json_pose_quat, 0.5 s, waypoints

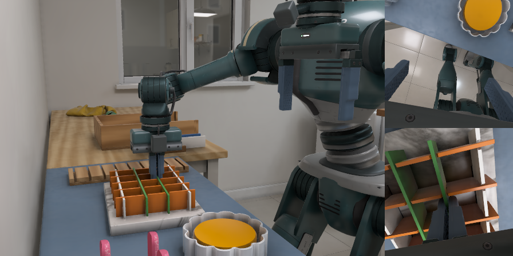R 421 -158 52, 0 0 -100, -98 20 0, 3. L 299 182 253, 0 0 -100, 0 -100 0, 110. Base. Camera 721 576 324, -46 -87 -19, -88 47 0
{"right": {"position": [0.421, -0.158, 0.052], "rotation": [0.002, -0.632, 0.775, 0.001], "gripper": 0.003}, "left": {"position": [0.299, 0.182, 0.253], "rotation": [0.000, 1.000, 0.000, 0.000], "gripper": 0.110}, "base": [0.000, 0.000, 0.000]}

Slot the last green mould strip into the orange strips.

{"right": {"position": [0.421, -0.158, 0.051], "rotation": [-0.002, -0.631, 0.776, -0.001], "gripper": 0.015}, "left": {"position": [0.299, 0.183, 0.253]}}
